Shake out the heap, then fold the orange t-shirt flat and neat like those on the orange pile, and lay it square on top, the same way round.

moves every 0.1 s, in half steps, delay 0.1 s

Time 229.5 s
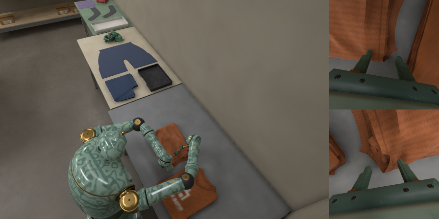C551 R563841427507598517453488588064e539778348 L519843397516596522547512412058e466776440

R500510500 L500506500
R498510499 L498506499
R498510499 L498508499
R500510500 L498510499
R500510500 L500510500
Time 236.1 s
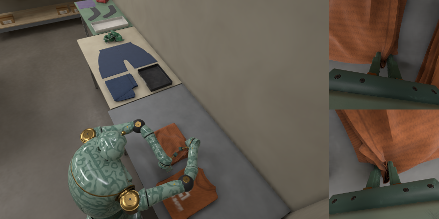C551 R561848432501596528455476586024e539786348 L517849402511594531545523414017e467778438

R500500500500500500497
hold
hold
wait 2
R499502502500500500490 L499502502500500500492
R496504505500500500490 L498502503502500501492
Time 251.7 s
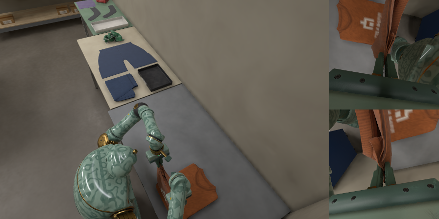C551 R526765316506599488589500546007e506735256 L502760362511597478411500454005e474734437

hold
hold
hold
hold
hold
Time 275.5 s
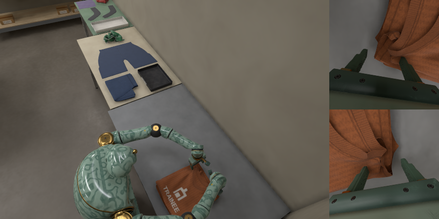C551 R593837350513599497585490551080e538775297 L570837395516599493414510449079e496777430

R500500500
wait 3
R501500498
L502500501
R504500501 L504500501
R507500505 L506500502
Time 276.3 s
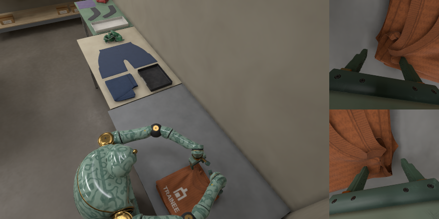C551 R593837350513599497585490551080e538775297 L570838396516599493414510449079e496777430

R509500505 L507500505
R509502505 L509500505
R509500505 L509500505
R507500505 L507500505
hold
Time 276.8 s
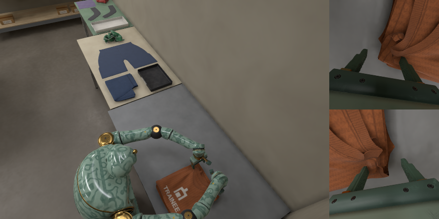C551 R595837351513599497586490551080e538776300 L572838397516599493414510449079e497778428

hold
hold
hold
R502494501501502498500 L500492500
R501490503 L502486501
R504492506503500497500 L505488504501498498500
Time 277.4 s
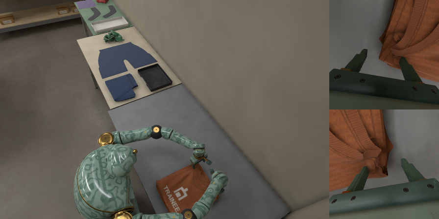C551 R596836351513599497586490550080e538775301 L573837397516599493414510449079e497778427

R508494507 L507492505501498496500
R512496508501500496500 L509494505501500496500
R511496510501500496500 L511496506
R511498510503500497500 L511496506501500496500
R511498510503500497500 L511496506503500497500
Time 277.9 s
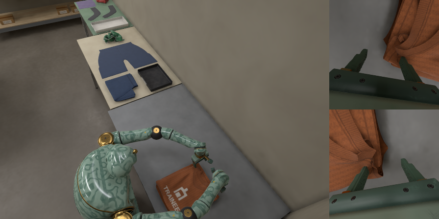C551 R599835354516599499585487550080e538776303 L575835399518598494415513449079e497777426

R513500511502500494500 L510496508504500495500
R513500511503500492500 L509496505504500495500
R513500511505500493500 L508492507505500493500
R513500511504500495500 L507490505503500492500
R514500509502500494500 L506490506502500494500
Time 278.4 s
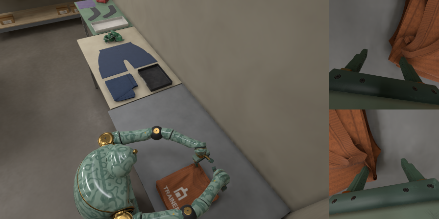C551 R602835357520598502585481550080e538777306 L578834400523597498416519450079e497777425

R514498509502500494500 L504488506503500497500
R514498507504500495500 L505484504503500497500
R513494507 L503482503501500496500
R509480505501500496500 L496478505501500496500
R503466503 L490472505
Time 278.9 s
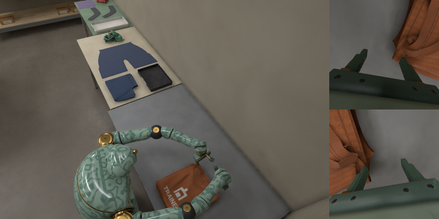C551 R606835359524597504584477549080e537778310 L580830402526596499416523450079e497775426

R500460500501500498500 L486468504501500498500
R500462500501500498500 L487470502501500498500
R500476500 L492484504
R498490499 L497494501
hold
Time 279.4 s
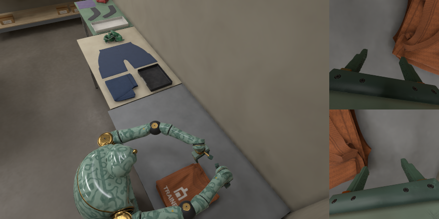C551 R607827359526597505583475549080e537774310 L577824403528596500417524450079e495770430

L498498499
R494494498500500500530 L494494498500500500530
R474474484499500502500 L475478493499500502500
R453452471498500506500 L453458488498500506500
R441440464497500508500 L442448484496500505500
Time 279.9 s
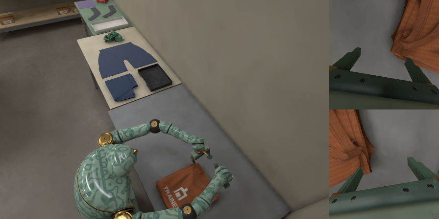C551 R603823357525597504584477549110e537772306 L574821402527596500417523450109e494768432

R438440465495500507500 L440450485495500507500
R438446465495500507500 L438454491497500509500
R439448463497500509500 L432456493497500509500
R438450461496500511500 L425456495495500507500
R437452463494500511500 L422458498495500509500
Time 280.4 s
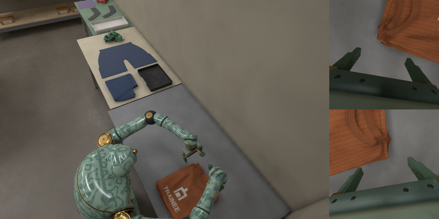C551 R587808348519598501585483550110e535760289 L557808399521598496415516449109e487758442

R437454463495500509500 L420460499495500509500
R437454463495500509500 L418462498495500509500
R437454463494500511500 L415460500494500511500
R440458466495500509500 L422464500494500511500
R463474478 L451478500
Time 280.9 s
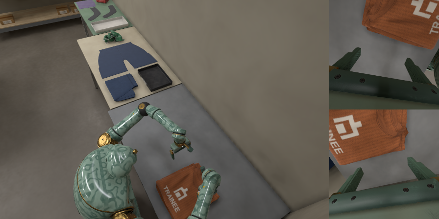C551 R570795338511599497586492551110e529751278 L535797399514599492415508449109e477751453

R486490491499500504500 L483492500
hold
hold
hold
hold
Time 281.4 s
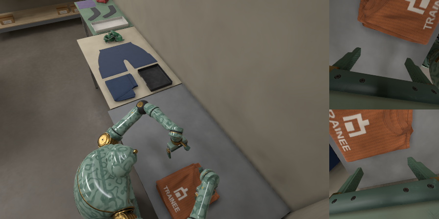C551 R567793336509599496586494551110e527749275 L531796399512599491414506449109e474749456

hold
R499498502
hold
hold
hold
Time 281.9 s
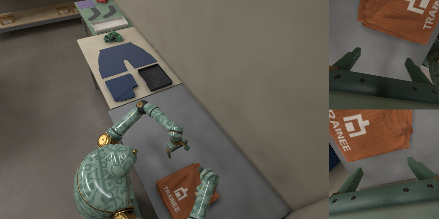C551 R567793336509599496586494551110e527749275 L531796399512599491414506449109e474749455

hold
hold
hold
hold
hold
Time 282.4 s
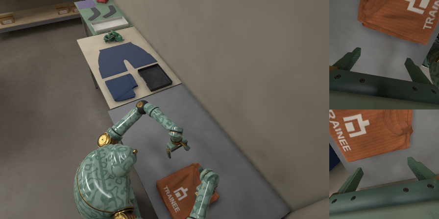C551 R567793336509599496586494551110e527749275 L531796399512599491414506449109e474749455

hold
hold
hold
hold
hold
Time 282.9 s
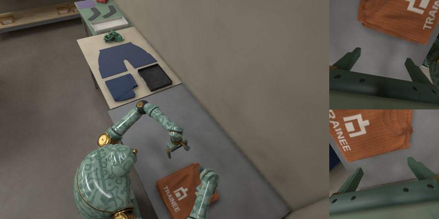C551 R567793336509599496586494551110e527749275 L531796399512599491414506449109e474749455

done
